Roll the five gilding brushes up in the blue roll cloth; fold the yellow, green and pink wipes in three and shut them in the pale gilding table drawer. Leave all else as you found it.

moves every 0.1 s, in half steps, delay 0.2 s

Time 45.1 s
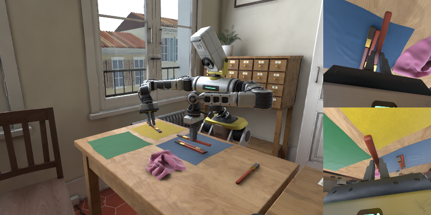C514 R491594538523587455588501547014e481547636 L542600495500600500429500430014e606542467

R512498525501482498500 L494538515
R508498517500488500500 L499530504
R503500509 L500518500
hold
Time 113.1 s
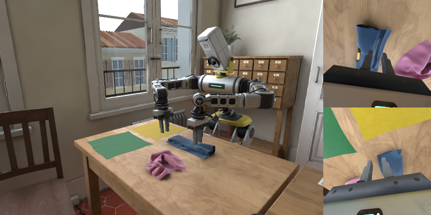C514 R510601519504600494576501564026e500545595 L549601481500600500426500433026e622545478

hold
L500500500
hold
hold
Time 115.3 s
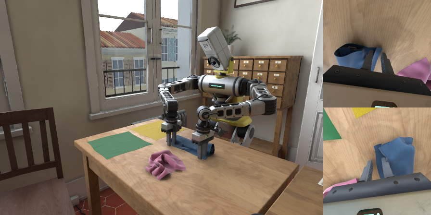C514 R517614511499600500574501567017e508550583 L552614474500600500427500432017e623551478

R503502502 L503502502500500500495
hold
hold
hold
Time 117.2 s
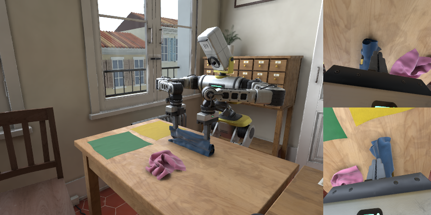C514 R524589518499600499574501567002e504537588 L559589480499600500426499432002e632539476

R543488539 L544486538
R546494539 L544494538
R545506541 L546504539
R545516541 L546516539
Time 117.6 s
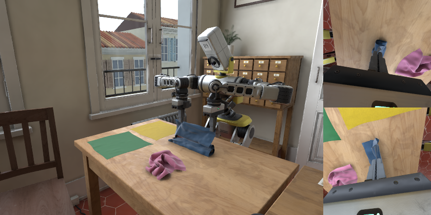C514 R533585526499600499574501567002e502535591 L568584488500600500426500432002e640538475

R544522538 L543524539
R543528537e497506505 L544528538
R539534534 L541534536e533508501
R536538532 L536538532e529510500
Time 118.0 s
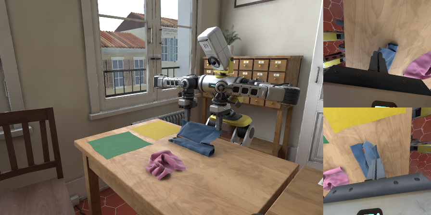C514 R543588535499600499574501567002e501537593 L578588496500600500426500432002e648540475

R535544531 L534542528e523512501
R534546528 L534546528
R531548526 L531548526
R526550523 L526550523
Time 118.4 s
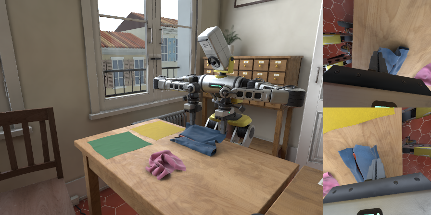C514 R551597542499600500574501567002e501542593 L586597503500600500427500432002e653543476

R521548519 L522548518
R517542514 L517542514
R512532511 L512534508
R505524506 L508524503
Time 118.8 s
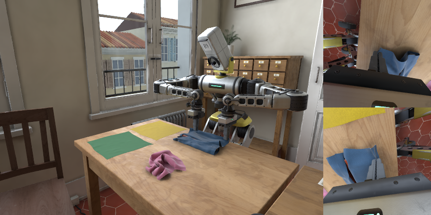C514 R557608547499600500574501567002e501547592 L591607508500600500426500432002e656547477

R502512501 L504512501
R502504501
hold
hold
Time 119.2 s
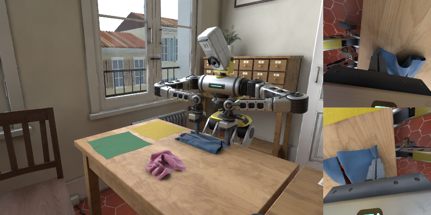C514 R558612548499600500574501567002e502549592 L593612509500600500426500432002e657549477

hold
R500500500500500500524 L500500500500500500524
hold
hold
hold
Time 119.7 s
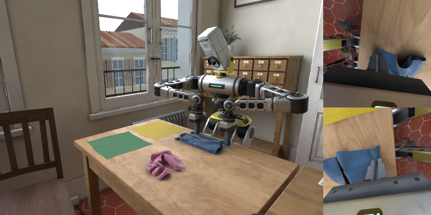C514 R558612548499600500574501567026e502549592 L593612509500600500426500432026e657549477

hold
hold
R500496500 L500496500
R498482499 L498480499500500500503
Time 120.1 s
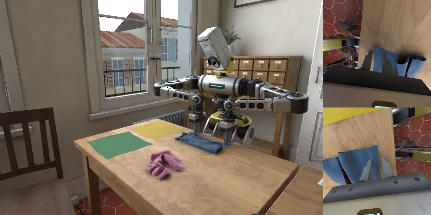C514 R558612548499600500574501567026e502549592 L593612509500600500426500432026e657549477

R498464499501500498504 L496462499500500500504
R493448493 L489448498
R483440486 L478442492500502500500
R470446472 L458450483
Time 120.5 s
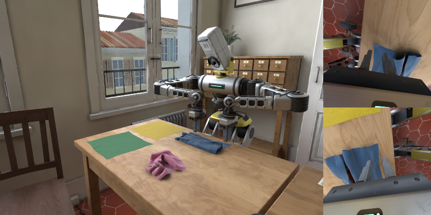C514 R557605547500600500574500567030e501546592 L592604509500600500426500432030e656546477

R457458461 L443460478
R450464453 L435466475e444480493
R451468454 L435468475
R461474461500498500500 L449476479
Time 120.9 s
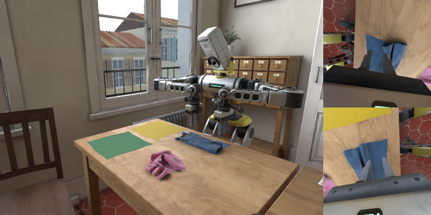C514 R549595539500600500574500567030e501540593 L580594504500600501426500433030e646542475

R472484474 L466484486
R487492487 L483492493
hold
R500500500
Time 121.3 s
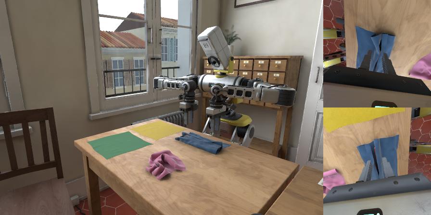C514 R543591533500600501573499568030e501539592 L572591501500600501426501433030e639540475

L500500500
R497500501500502500497 L500502500500500500495
R492508509500502500497 L503508502
R485516519500502500497 L508518503500500500487
R479524527500504500500 L513528506
